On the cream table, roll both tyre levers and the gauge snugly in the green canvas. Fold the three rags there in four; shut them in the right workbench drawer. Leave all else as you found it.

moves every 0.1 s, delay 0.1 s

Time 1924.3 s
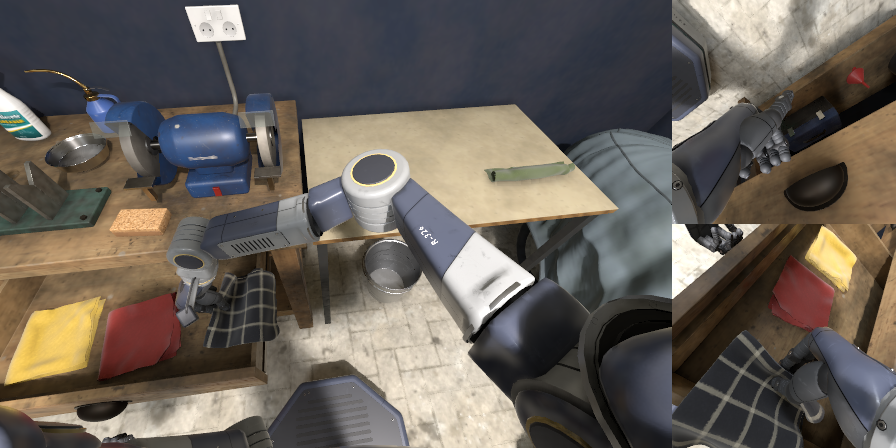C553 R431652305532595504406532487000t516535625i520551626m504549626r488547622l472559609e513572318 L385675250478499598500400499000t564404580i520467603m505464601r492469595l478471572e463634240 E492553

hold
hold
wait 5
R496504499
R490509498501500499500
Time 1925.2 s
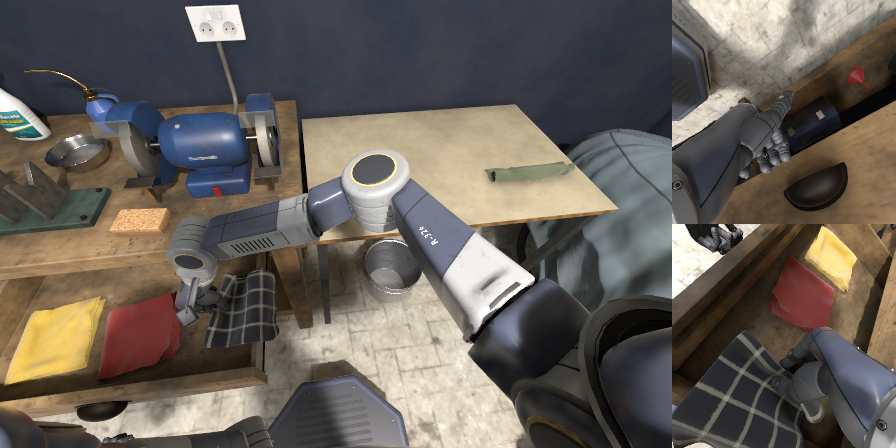C553 R430653305532595504406532487000t516535625i520551626m504549626r488547622l472559609e512573317 L385675250478499598500400499000t564404580i520467603m505464601r492469595l478471572e462634240 E492553

R488511497
R488510497500500499500
R489510498
R489510498
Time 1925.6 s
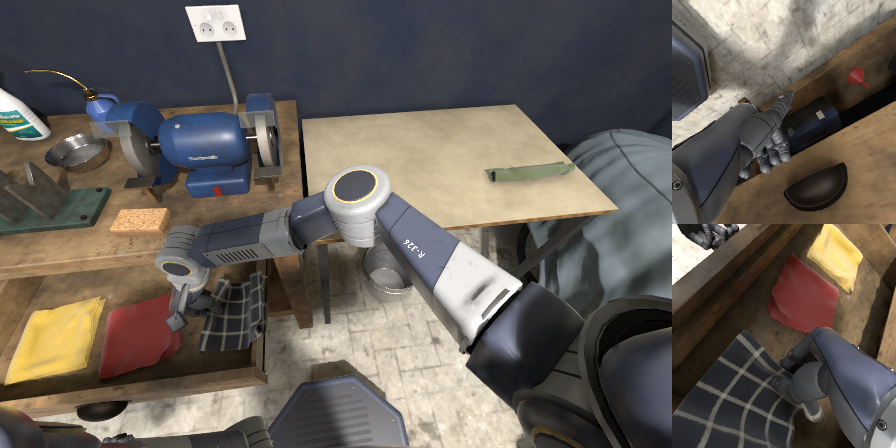C553 R425658304534594504407534487000t516535625i520551626m504549626r488547622l472559609e505577312 L385675250478499597500400499000t564404580i520467603m505464601r492469595l478471572e463634240 E492553

R488509497501500500500
R488507497e484503487
R488507497e485503487
R488507497
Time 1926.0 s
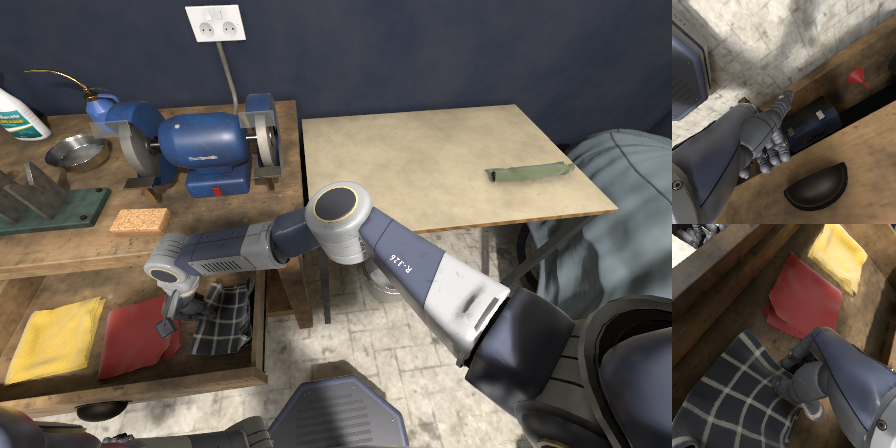C553 R419662304534594505407535487000t516535625i520551626m504549626r488547622l472559609e499579307 L385675250478499597500400499000t564404580i520467603m505464601r492469595l478471572e463634240 E492553

R488507497
R488506498
R489504498500500501500
R491503497500500502500
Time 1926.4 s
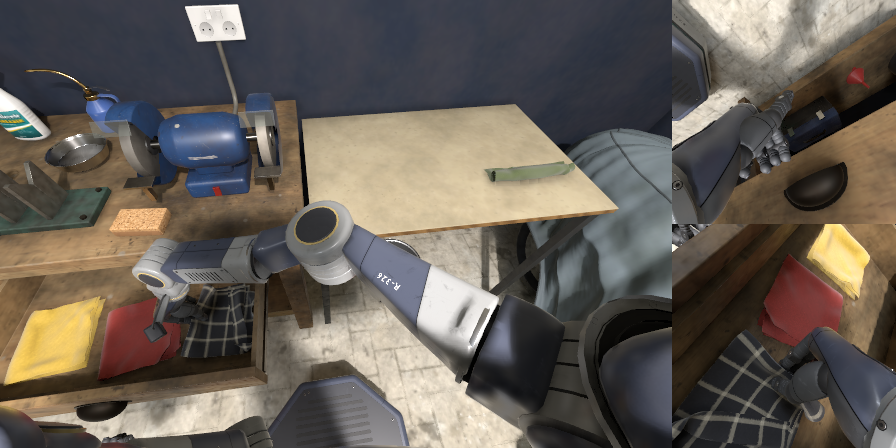C553 R414664303534594505407534487000t516535625i520551626m504549626r488547622l472559609e493582300 L385674250478499597500400499000t564404580i520467603m505464601r492469595l478471572e463634240 E492553

R492503498500500502500
R492502498500500502500
R492502498500500502500
R492502498500500502500
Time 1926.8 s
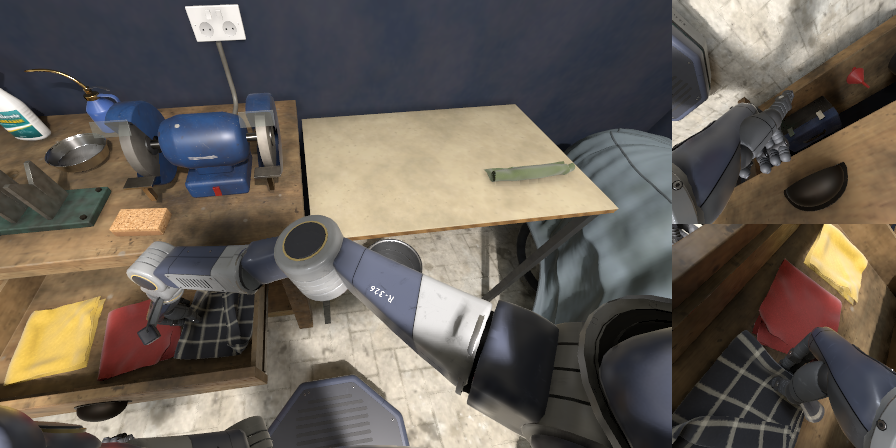C553 R410666302532595505406532487000t516535625i520551626m504549626r488547622l472559609e490583295 L385674250478499597500400499000t564404580i520467603m505464601r492469595l478471572e463634240 E492553

hold
hold
hold
hold
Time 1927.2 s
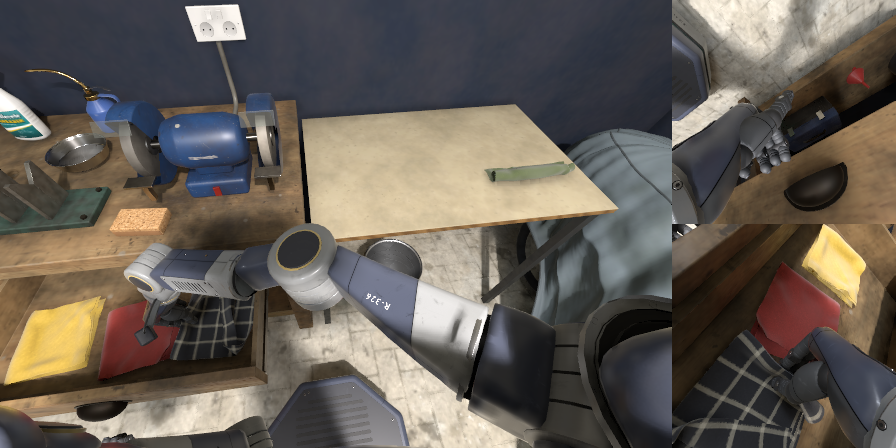C553 R409666302531595505406531487000t516535625i520551626m504549626r488547622l472559609e489584294 L385674250478499598500400499000t564404580i520467603m505464601r492469595l478471572e463634240 E492553

R501499499
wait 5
R502500499
hold
hold
hold
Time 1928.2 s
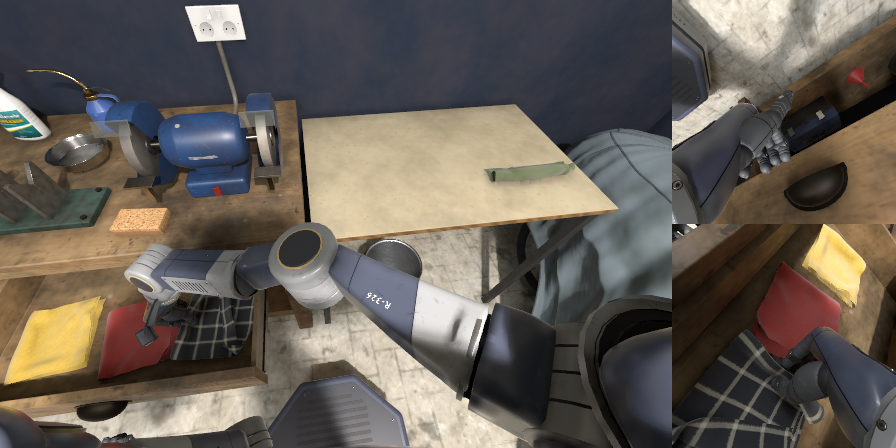C553 R409666302531595505406531487000t516535625i520551626m504549626r488547622l472559609e489584294 L385674250478499598500400499000t564404580i520467603m505464601r492469595l478471572e463634240 E492553

hold
R506492500
R511485501500500501500
R514482503499501501500
R514483502499501501500e515487521
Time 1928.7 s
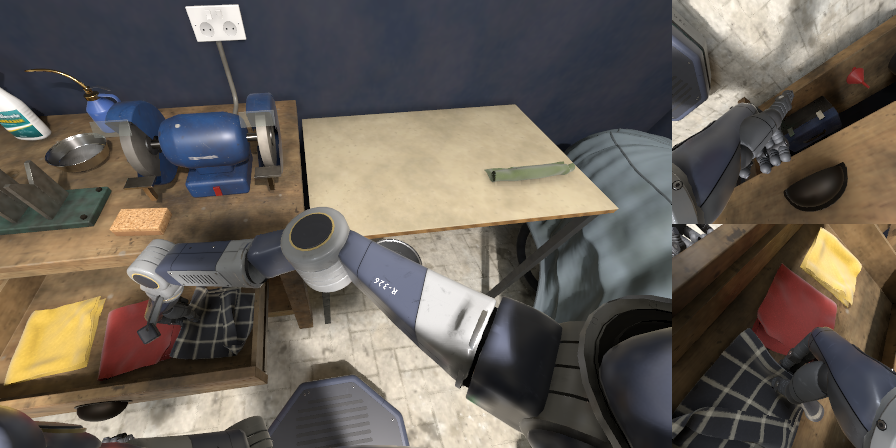C553 R413661303530595504405530488000t516535625i520551626m504549626r488547622l472559609e495581302 L385674250478499598500400499000t564404580i520467603m505464601r492469595l478471572e463634240 E492553

R514484502500500502500
R515484501499500503500
R516485501499500504500
R516485502499500504500
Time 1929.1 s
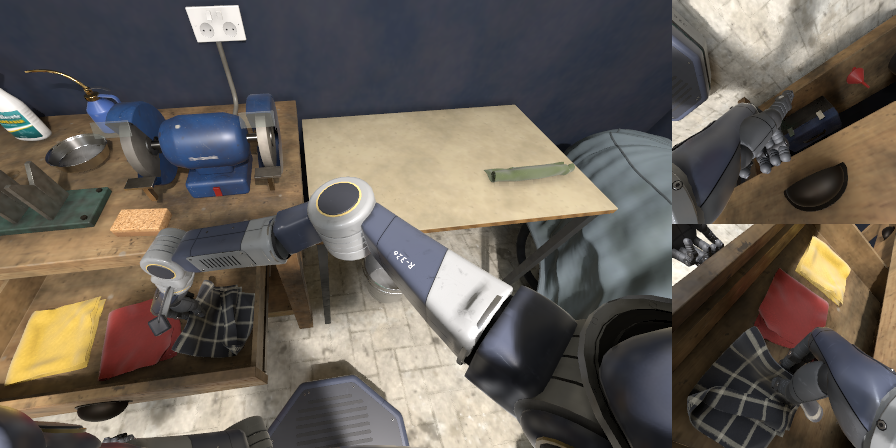C553 R418655303525597503404525487000t516535625i520551626m504549626r488547622l472559609e504576311 L385675250478499598500400499000t564404580i520467603m505464601r492469595l478471572e463634240 E492553

R517485502499500503500
R516485501499500503500
R515485501500500504500e522489514
R515485501499500505500e522490513
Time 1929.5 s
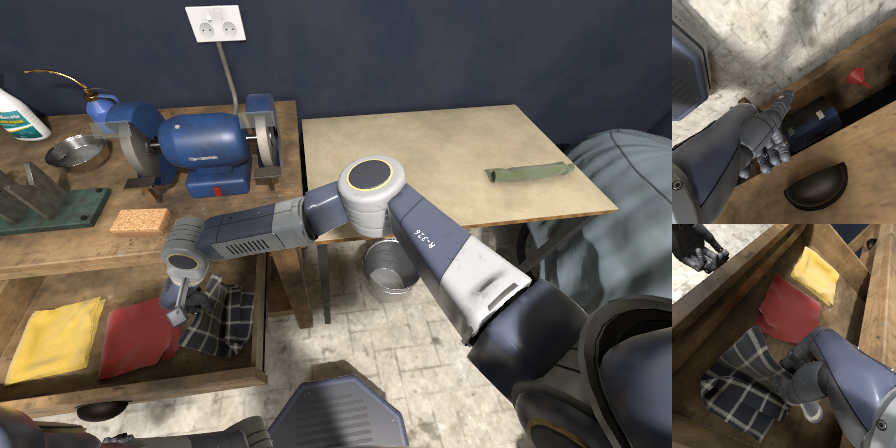C553 R425648304519598503403519487000t516535625i520551626m504549626r488547622l472559609e514572318 L385674250478499597500400499000t564404580i520467603m505464601r492469595l478471572e463634240 E492553

R515485502499500505500
R515485502499500505500
R515485501499500505500
R514485501499500505500
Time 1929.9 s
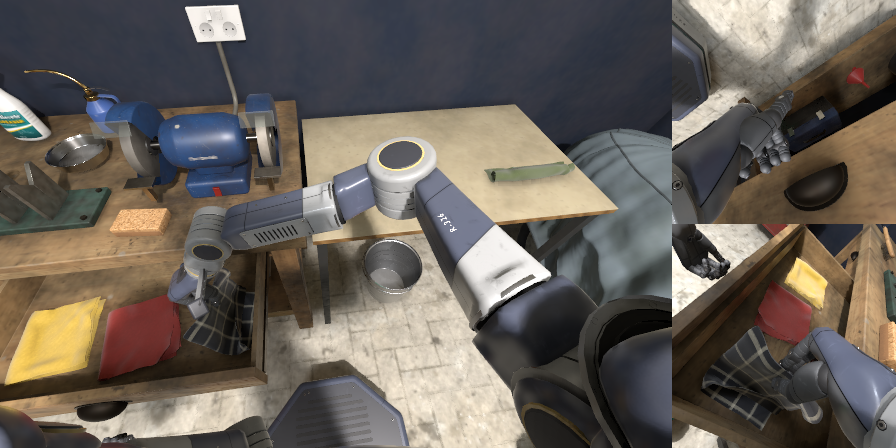C553 R430642305512599501402512487000t516535625i520551626m504549626r488547622l472559609e524570323 L385675250478499598500400499000t564404580i520467603m505464601r492469595l478471572e462634240 E492553

R512488501499500504500
R510490501500500504500
R508491500500500504500
R508492500499500503500
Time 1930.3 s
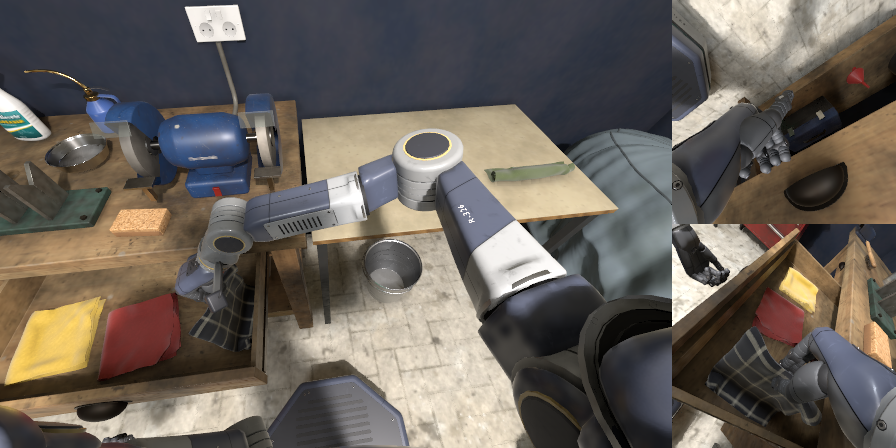C553 R434638306505600501401505487000t516535625i520551626m504549626r488547622l472559609e532569325 L385675250478499598500400499000t564404580i520467603m505464601r492469595l478471572e462634240 E492553

hold
hold
hold
hold
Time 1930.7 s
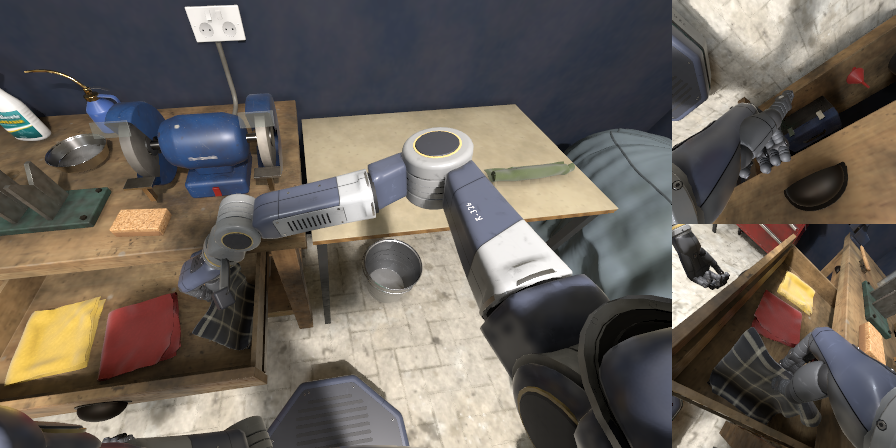C553 R435637306504600500401504487000t516535625i520551626m504549626r488547622l472559609e533569325 L385675250478499598500400499000t564404580i520467603m505464601r492469595l478471572e462634240 E492553

hold
hold
hold
hold
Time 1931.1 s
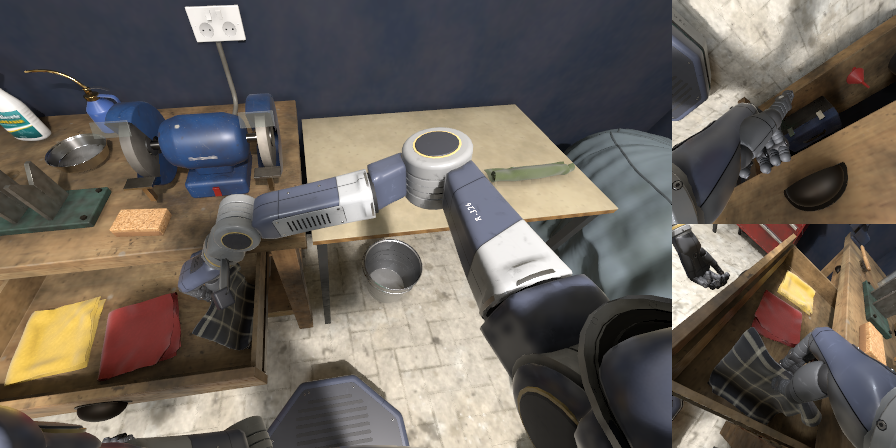C553 R435637306504600500401504487000t516535625i520551626m504549626r488547622l472559609e533569325 L385675250478499598500400499000t564404580i520467603m505464601r492469595l478471572e462634240 E492553

hold
hold
hold
hold
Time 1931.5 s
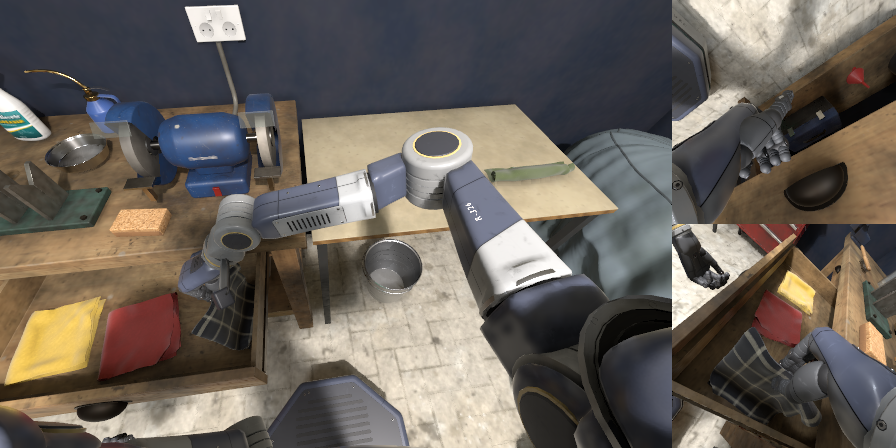C553 R435637306504600500401504487000t516535625i520551626m504549626r488547622l472559609e533569325 L385675250478499598500400499000t564404580i520467603m505464601r492469595l478471572e462634240 E492553

hold
hold
hold
hold
hold
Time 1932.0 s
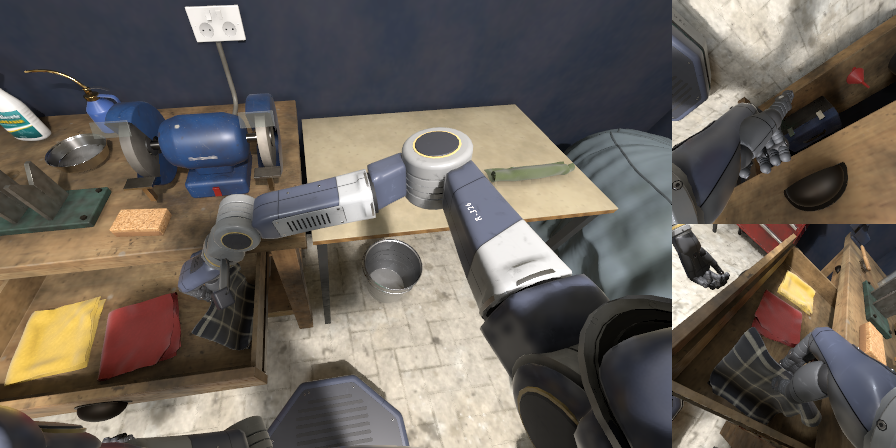C553 R435637306504600500401504487000t516535625i520551626m504549626r488547622l472559609e533569325 L385675250478499598500400499000t564404580i520467603m505464601r492469595l478471572e462634240 E492553

hold
R497501499e493497499
R492504498501499499500e486499497
R490505497501499498500
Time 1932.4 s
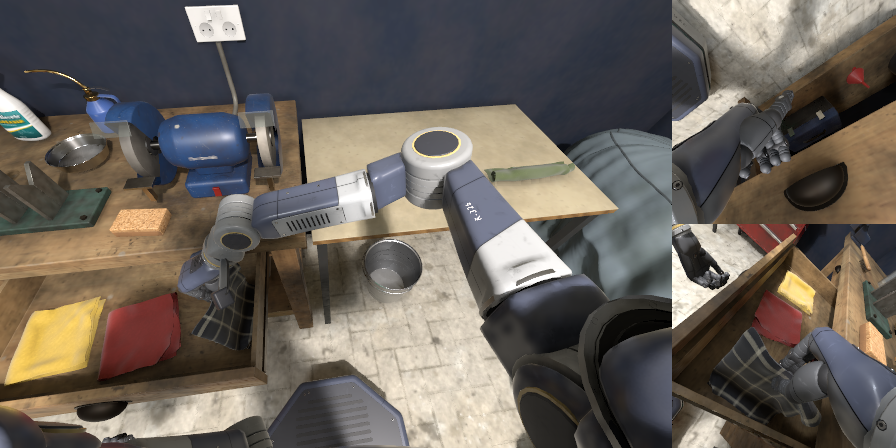C553 R433638306505600500401505486000t516535625i520551626m504549626r488547622l472559609e531568325 L385675250478499598500400499000t564404580i520467603m505464601r492469595l478471572e462634240 E492553

R490505497501500498500
R490504498501500498500
R490505498501500498500
R491506498500500498500
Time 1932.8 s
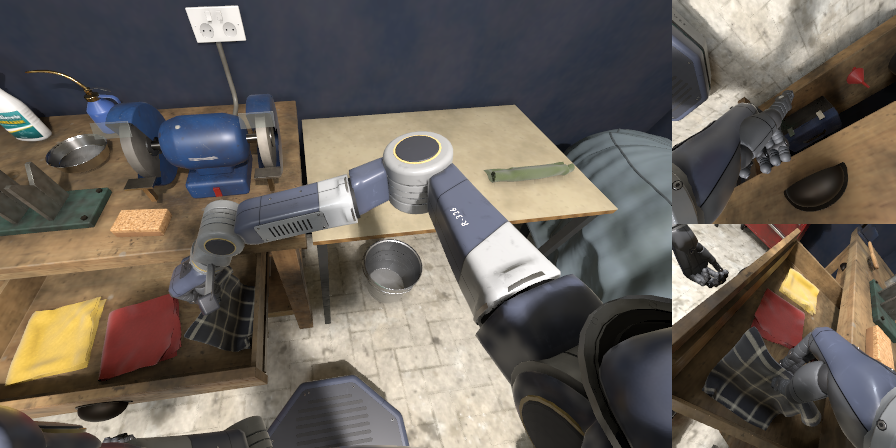C553 R429640305508600501401508486000t516535625i520551626m504549626r488547622l472559609e524570323 L385675250478499598500400499000t564404580i520467603m505464601r492469595l478471572e462634240 E492553

R492508498500500498500
R492508498501500498500
R492509497501500498500
R492509498501500498500
